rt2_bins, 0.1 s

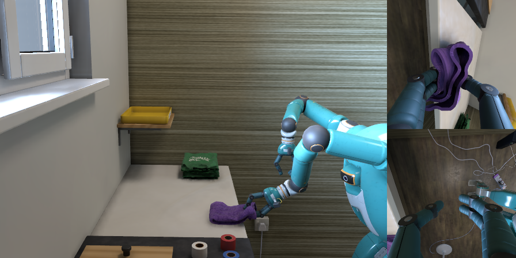R 363 -240 113, 0 0 -100, -100 -1 0, 29, tips 0 -24 145, 12 22 147, -12 22 147. L 587 54 45, 86 -1 -51, 51 0 86, 8, tips 0 14 145, 12 -11 146, -12 -12 145. Base. Camera 826 1517 702, -1 -98 -21, -100 0 1

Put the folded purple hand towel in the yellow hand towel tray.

0 128 128 128 128 128 128 196 128 128 128 128 128 128 128 128 128 130 128 133 128 128 128 254 128 128 128 128 128 128 128 128 128 128 128 128
